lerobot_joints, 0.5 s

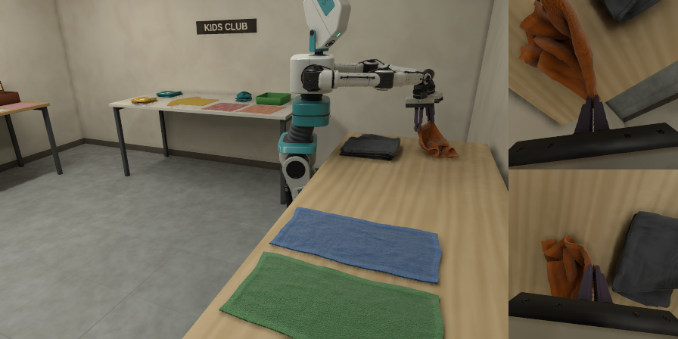R joints 88 -4 -95 45 91 -80 -29, 590 25 937, 8 5 -100, -98 21 -6, 5. L joints 89 9 -99 35 -97 75 -107, 701 200 939, 25 14 -96, -69 72 -7, 4. Torso joints 402. Base. Camera 77 -1894 1436, -17 92 -36, 98 17 -3
{"right_j1.pos": 88.5, "right_j2.pos": -4.1, "right_j3.pos": -94.9, "right_j4.pos": 44.5, "right_j5.pos": 91.0, "right_j6.pos": -80.4, "right_j7.pos": -29.4, "right_grip.pos": 4, "left_j1.pos": 88.8, "left_j2.pos": 9.4, "left_j3.pos": -98.9, "left_j4.pos": 35.0, "left_j5.pos": -97.3, "left_j6.pos": 74.8, "left_j7.pos": -107.3, "left_grip.pos": 3, "t1.pos": 402.1, "forward.pos": 0.0, "left.pos": 0.0, "turn_left.pos": 0.0}

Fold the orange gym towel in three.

{"right_j1.pos": 94.6, "right_j2.pos": -1.6, "right_j3.pos": -94.7, "right_j4.pos": 53.3, "right_j5.pos": 86.9, "right_j6.pos": -82.4, "right_j7.pos": -21.4, "right_grip.pos": 0, "left_j1.pos": 93.9, "left_j2.pos": 20.7, "left_j3.pos": -96.0, "left_j4.pos": 52.2, "left_j5.pos": -96.6, "left_j6.pos": 74.7, "left_j7.pos": -93.1, "left_grip.pos": 0, "t1.pos": 402.1, "forward.pos": 0.0, "left.pos": 0.0, "turn_left.pos": 0.0}
